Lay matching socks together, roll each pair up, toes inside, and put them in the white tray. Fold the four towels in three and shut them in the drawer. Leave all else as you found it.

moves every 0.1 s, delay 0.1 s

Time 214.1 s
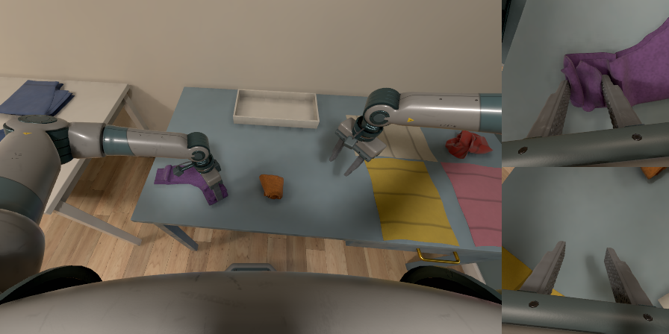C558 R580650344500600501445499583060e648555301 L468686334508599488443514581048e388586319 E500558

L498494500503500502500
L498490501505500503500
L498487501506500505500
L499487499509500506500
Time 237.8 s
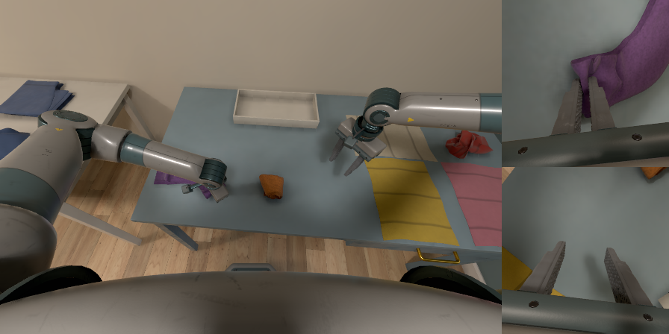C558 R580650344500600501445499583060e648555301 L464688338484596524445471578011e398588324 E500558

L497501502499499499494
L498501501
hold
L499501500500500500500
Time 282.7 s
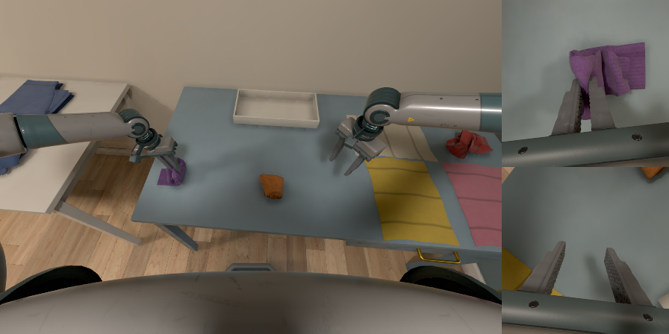C558 R581650344500600501445499583060e649555300 L428675355521598499402521501011e362569302 E500558

L488497499501499484500
L488497499501498484500
L488497499501498484500
L488499499500498484500
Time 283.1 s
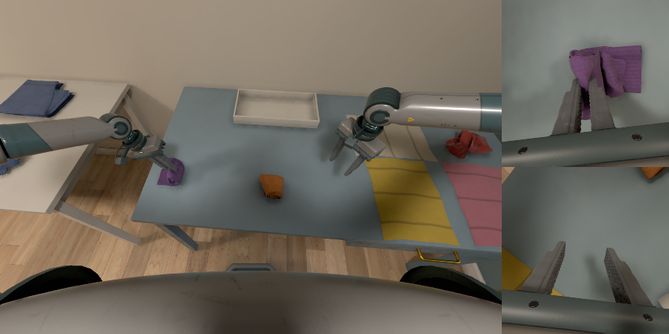C558 R581650344500600501445499583060e649555301 L424675355538593500407538500011e357571294 E500558

L487501499500498485500
L488503500501498485500
L489504500501498486500
L490505500501498485500
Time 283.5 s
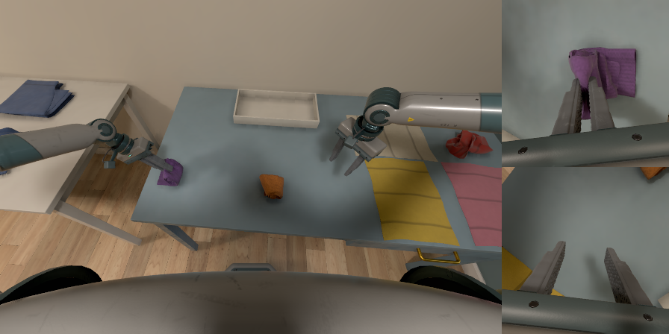C558 R581650344500600501445499583060e649555301 L420676355553585501415553498011e354574288 E500558

L491506499501498485500
L492508499501498486500
L494509499501498488500
L496509499500498491500e506515500
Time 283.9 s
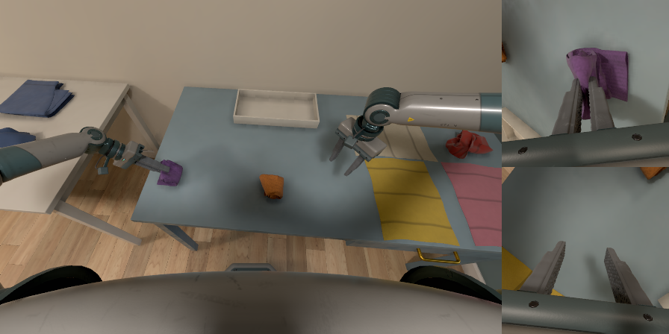C558 R581650344500600501445499583060e649555301 L416678355566575503425566497011e353580284 E500558

L498507499500498493500e505510501
L499504499e504507502
hold
hold
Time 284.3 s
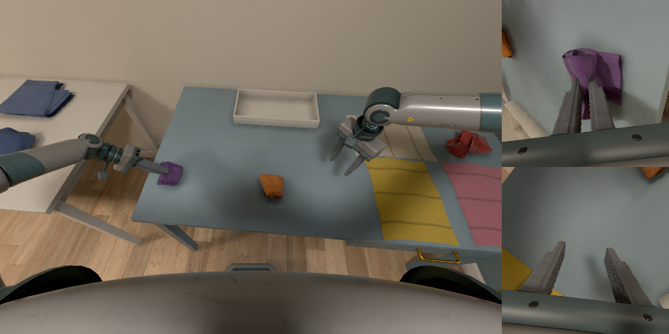C558 R581650344500600501445499583060e649555301 L416680355572569505431572496011e355584283 E500558

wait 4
L502499500
hold
hold
hold
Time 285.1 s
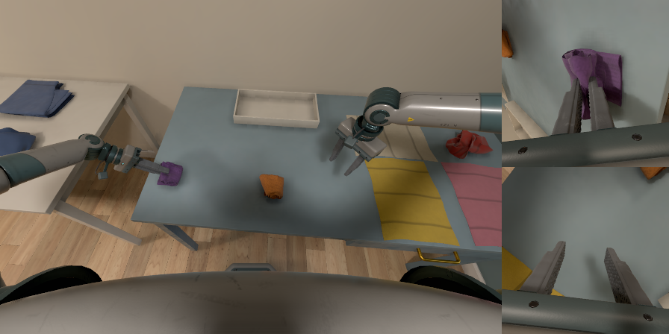C558 R581650344500600501445499583060e649555301 L416681355572569505431572496011e355585283 E500558

R500499499500500500503 L500499499500500500504
R497500499500497500500 L500498499500501503500
R493501499500494500505 L499498499500501506510
R487503498500489500500 L498498499500501511505
R483504498500486500504 L496499498499501514505
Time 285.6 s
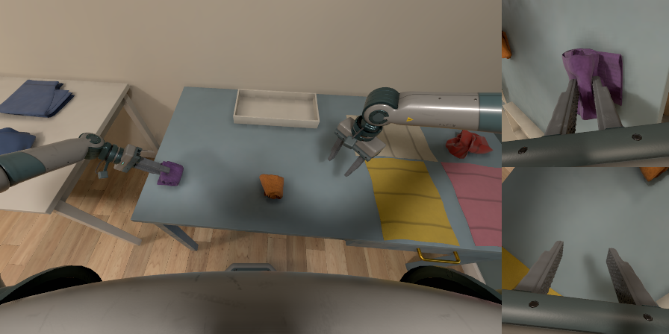C558 R580650344500600501443500582066e648555301 L416680355570571504429570496022e355584283 E500558

R479505497500484500500 L495499499499501517500
R478506497500483500504 L495499499499501518515
R477507497500483500500 L495500499500501518500
R477508497500483500504 L495500499500501518508
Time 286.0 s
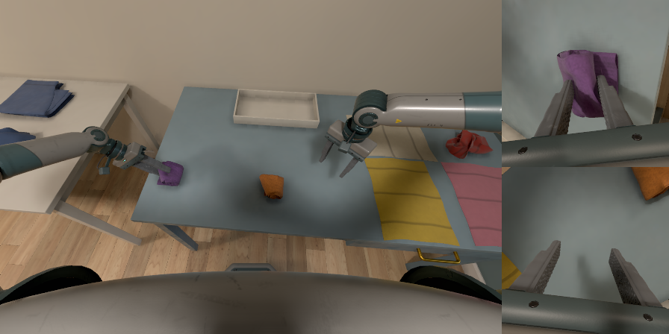C558 R573652344500600500430500571074e644556306 L414681355556583502418556496036e354578285 E500558

R477508497500484500500 L494501498500501518500e505483517
R477508498500484500504 L494501499499500518509
R478508498500485500500 L493502499499500518500
R478509498500485500503 L493502499499500518507
